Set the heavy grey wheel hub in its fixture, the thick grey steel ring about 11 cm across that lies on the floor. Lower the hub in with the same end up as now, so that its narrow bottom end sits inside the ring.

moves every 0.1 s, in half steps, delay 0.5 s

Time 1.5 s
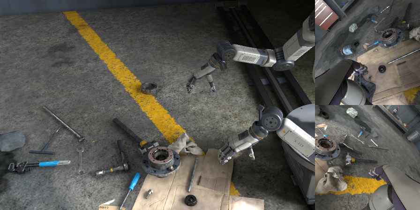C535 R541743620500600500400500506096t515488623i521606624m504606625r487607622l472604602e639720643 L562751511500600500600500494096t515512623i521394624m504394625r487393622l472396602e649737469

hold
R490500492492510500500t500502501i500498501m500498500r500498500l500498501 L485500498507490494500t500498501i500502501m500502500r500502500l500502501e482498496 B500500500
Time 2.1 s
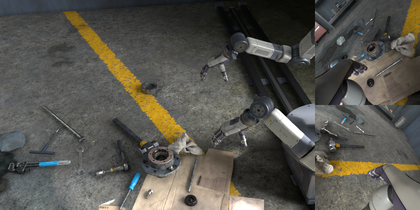C535 R557743641500600500403500523096t515488623i521606624m504606625r487607622l472604602e658720647 L559751530500600500597500477096t515512623i521394624m504394625r487393622l472396602e638737474

R461504469462540498500t500513500i500488500m500488500r500488500l500487502 L441500489530462480500t500487500i500512500m500512500r500512500l500513502e458494511
R460504467462542498500t500514500i500488500m500488500r500488500l500488501 L442500491530462480500t500486500i500512500m500512500r500512500l500512501e459492511
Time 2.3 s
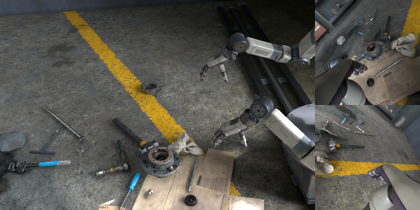C535 R556743640500600498403500525096t515488623i521605624m504606625r487606622l472604602e657720647 L558751530501600501598499479096t515512623i521395624m504394625r487393622l472396602e637737473

R460506467462542498500t500502500i500501500m500500499r500494500l499497499 L442500491530462480500t500495500i500501500m500501500r500505500l499503499e461492510
R462506467462540498500t500511499i500496499m500498499r500495500l500499499 L443498488530462480500t501484498i500506499m500503499r500505500l499501499e463492510
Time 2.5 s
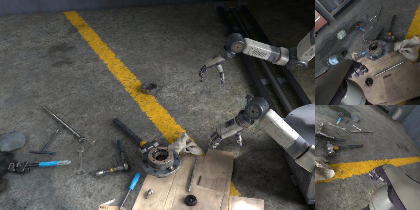C535 R553743638500599488407504535084t515497624i521595626m504597625r488597622l472598606e653722643 L554751530506599509599495488084t515503624i521405626m504403625r488403622l472402606e632736472

R462506467462540498500t500502500i500496500m500495500r500496500l500499499 L443500488530460480500t500497500i500504500m500505500r500504500l499501500e463490508
R464506466463542500500t500503500i500495500m500496501e473508453 L443500488530460480500m500505500e463488502
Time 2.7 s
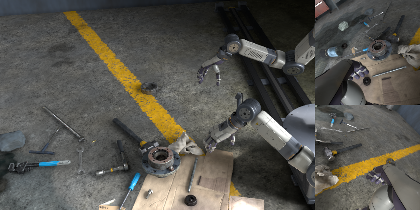C535 R549743635498597475412510547072t515503624i521590625m504591625r488592622l473591609e649725638 L548751530511597521599488500072t515497624i521410625m504409625r488409622l473409609e626735472

R465508464463542500500t500499500i500497500m500496500l500499500e481502474 L443500488530460480500m500504501e462486496
R465508462462542498500t500509499i500495500e487498491 L444500490530462480500m500502500e467488507
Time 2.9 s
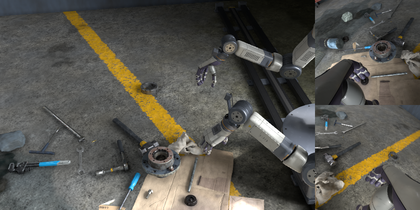C535 R544744631494593463420518558056t515512624i521582625m504583625r488583622l473581610e644726633 L542751529515593533597480512056t515489624i521418625m504417625r488417622l473419610e622735473

R465508462462542498500t502522496i500489499m500495499e487496499 L445500490530462480500m500501500e467488507
R465508462462542498500t500505500i500497500m500498500e489496499 L446500492530462480500e468488504
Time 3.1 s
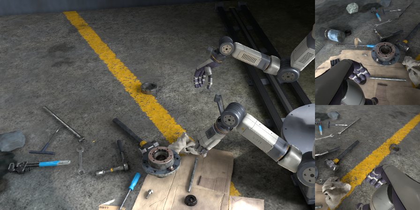C535 R540744627489587452429527565055t515514624i521582625m504584625r488580622l472581609e640727628 L536750529517588544593471522051t515484624i521419625m504417625r488419622l473419609e618734474

R467508461462542498500t500492501i500504500e491498498 L445502490530462480500e470488510
R467508461462542498500t499486502e493498496 L445502490530460480500e471488516
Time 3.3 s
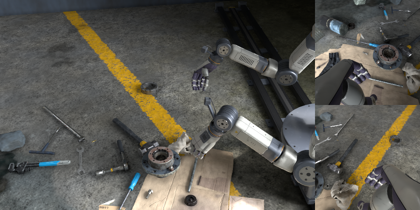C535 R536744623481580443439536571046t515517624i521578625m504579625r488578622l473579609e637728623 L531750528516582555587462531043t515481624i521423625m504422625r488422622l472421609e614733474

R467508461463542500500e493498496 L448502491529460478500e471486508
R468510459463540500500i500501500e492498494 L448502491530462480500e471486508
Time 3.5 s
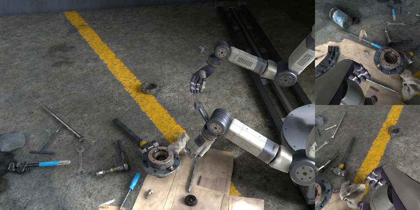C535 R532745619473572436450546573044t515518624i521576625m504578625r488577622l473579609e636728622 L525750527514574566579452538044t515482624i521424625m504423626r488423622l472421610e610731474

R468508459462540498500e492498492 L446500492530462480500e471484506
R468508459462542498500e489498490 L447502496530462480500e472484505
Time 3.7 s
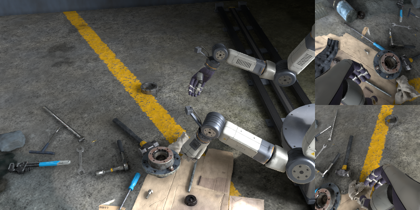C535 R529745615464564432461556573026t516531622i521570625m504575625r488577622l473579609e635727622 L519750527510566575570442542044t515483624i521424625m504424625r488423622l472421610e607730475

R466508459462542498500e489498490 L447502496530462480500e471484508
R466512457462542498500e488498487 L449504497530462480500e472484505
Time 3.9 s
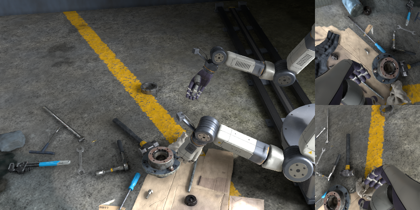C535 R525746611454555430472566570040t515520624i521575625m504576625r488577622l473579609e634727621 L513749526504557582559433544044t515483624i521424625m504424625r488423622l472421610e604729477

R466512457460542498500e485498481 L448504500529460478500e472484505
R466510457462542498500e486502462 L448504500527460478500e471482501
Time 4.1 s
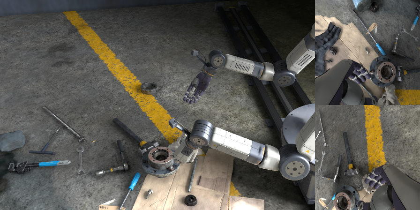C535 R521746607444546431482575564043t515518624i521576625m504576625r488577622l473579609e633727621 L508749525496548588548424544044t515483624i521424625m504424625r488423622l472421610e601728477

R464510460463540500500 L449504503528462480500e473482507
R465510462465538499500 L454506504526466481500e476482511
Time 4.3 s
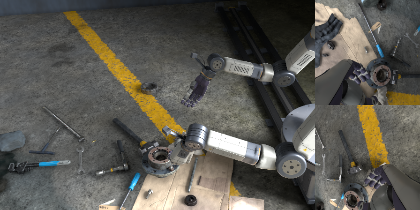C535 R517747603435537434491583555044t515518624i521576625m504576625r488577622l473579609e632727620 L502749525487539591536416541044t515483624i521424625m504424625r488423622l472421610e598726478

R469512469468534498500 L459508509524470483500e477484508
R477508475477526498500 L469508508519476487500e483488507
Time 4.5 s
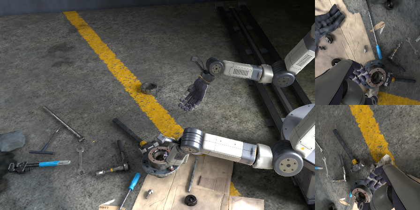C535 R513748599426529440499590544044t515518624i521576625m504576625r488577622l473579609e631726618 L496749525478530593524410535044t515483624i521424625m504424625r488423622l472421610e595724479

R481506484484518500500e490496478 L479508508514482490500e490492509
R490504492492510500500e495496497 L489502505507490496500
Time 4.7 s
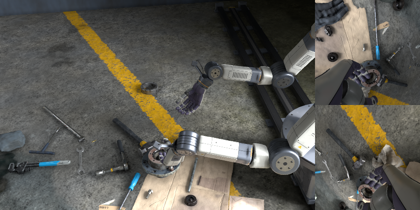C535 R510749595418522448506595532044t515518624i521576625m504576625r488577622l473579609e629727615 L491749525467524591513405529044t515483624i521424625m504424625r488423622l472421610e592722479

hold
hold
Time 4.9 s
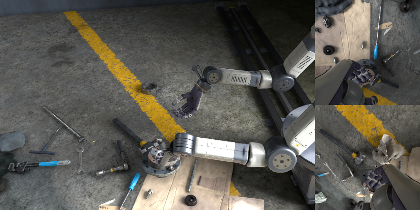C535 R506749591411516457509598518044t515518624i521576625m504576625r488577622l473579609e627727609 L485749525457517589503402521044t515483624i521424625m504424625r488423622l472421610e590721480

hold
hold
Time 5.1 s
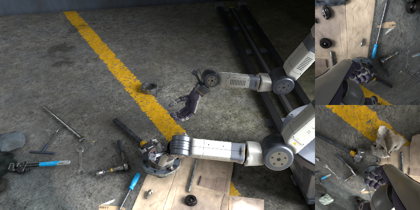C535 R503750589407513465511599508044t515518624i521576625m504576625r488577622l473579609e626727604 L482750526450513586496401513044t515483624i521424625m504424625r488423622l472421610e588719481

R502508499e500508500 L500508500e500506500
R500520500e500520500 L500520500e500520500
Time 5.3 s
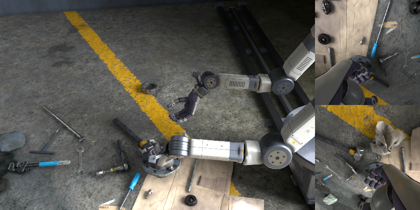C535 R501750588406512468511599504044t515518624i521576625m504576625r488577622l473579609e625727603 L480750527447512584494401510044t515483624i521424625m504424625r488423622l472421610e587719482

R500536500e500536500 L500536500e500536500
R500548500e500544500 L500548500e500544500
R500558500e501546498 L500558500e501546502
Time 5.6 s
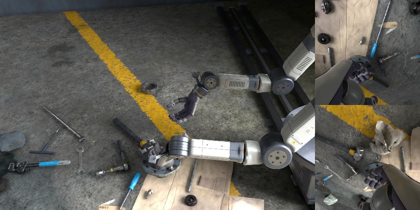C535 R501751588406512468511599504044t515518624i521576625m504576625r488577622l473579609e625727603 L480750527447512584494401510044t515483624i521424625m504424625r488423622l472421610e587719482

R500554500e499544498 L500554500e501544502
R500544500e500544500 L500546500e500544500
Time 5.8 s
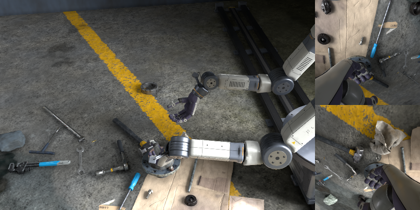C535 R502752588406512468511599504044t515518624i521576625m504576625r488577622l473579609e625727603 L480752526447512584494401510044t515483624i521424625m504424625r488423622l472421610e587719482

R500540500e500544500 L500542500e500544500
R500542500e500544500 L500542500e500544500
